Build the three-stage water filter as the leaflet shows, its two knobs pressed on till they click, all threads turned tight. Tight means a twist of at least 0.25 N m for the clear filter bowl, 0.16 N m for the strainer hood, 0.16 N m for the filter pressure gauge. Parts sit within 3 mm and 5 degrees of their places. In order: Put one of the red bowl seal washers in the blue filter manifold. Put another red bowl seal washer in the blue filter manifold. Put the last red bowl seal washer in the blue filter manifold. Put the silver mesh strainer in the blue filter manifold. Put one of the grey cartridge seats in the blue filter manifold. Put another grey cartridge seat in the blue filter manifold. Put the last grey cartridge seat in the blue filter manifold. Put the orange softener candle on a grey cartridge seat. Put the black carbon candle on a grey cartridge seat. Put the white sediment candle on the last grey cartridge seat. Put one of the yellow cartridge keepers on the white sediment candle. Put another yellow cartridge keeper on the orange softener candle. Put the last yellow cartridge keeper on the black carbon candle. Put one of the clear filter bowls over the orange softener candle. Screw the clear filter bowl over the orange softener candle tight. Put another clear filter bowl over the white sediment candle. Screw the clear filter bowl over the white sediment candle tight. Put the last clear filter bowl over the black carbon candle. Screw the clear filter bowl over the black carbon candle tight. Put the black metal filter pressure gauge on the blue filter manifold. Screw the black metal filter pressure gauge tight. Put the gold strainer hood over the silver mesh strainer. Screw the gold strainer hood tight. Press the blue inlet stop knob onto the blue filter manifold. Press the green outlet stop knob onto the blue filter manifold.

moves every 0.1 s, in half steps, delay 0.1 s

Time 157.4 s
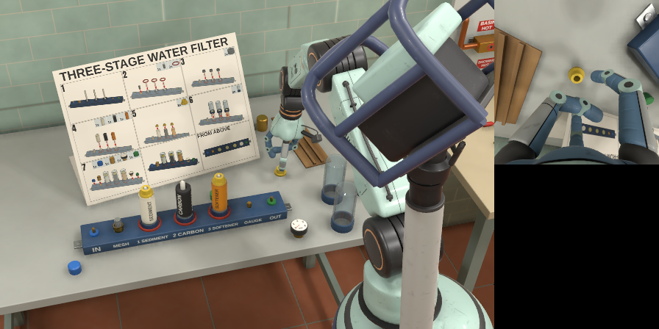C541 R526806607496600498408496461048t500529603i529517647m471517646e544689541

hold
hold
hold
Rt500489518i494497500m506497500
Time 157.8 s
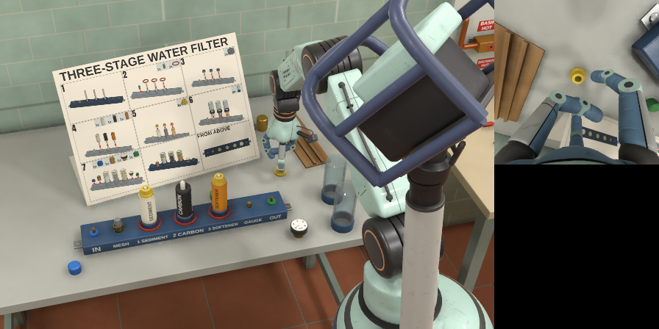C541 R526807607499600500408500460048t500529603i529517647m471517646e544689541

Rt500453542
Rt500453539
Rt500461524
Rt500479507
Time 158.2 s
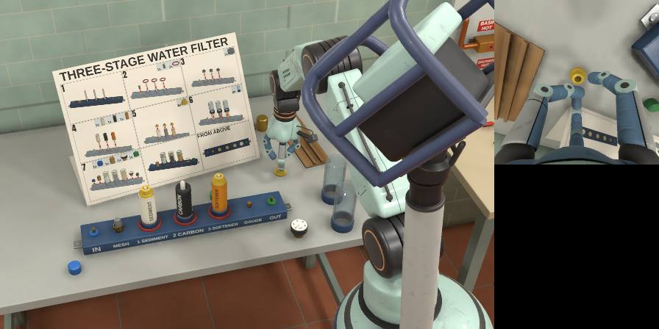C541 R526807607499600500408500460029t500488642i524514647m476514646e544689541

hold
Rt500495501
hold
hold
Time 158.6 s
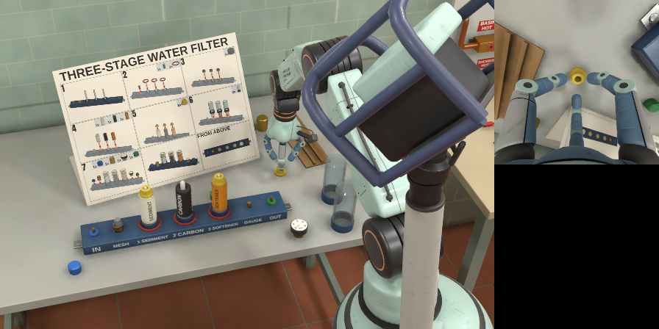C541 R526807607499600500408500460038t500474646i524514647m477513646e544689541

hold
R499510498
R497520497499500498500
R496524499
R496526499
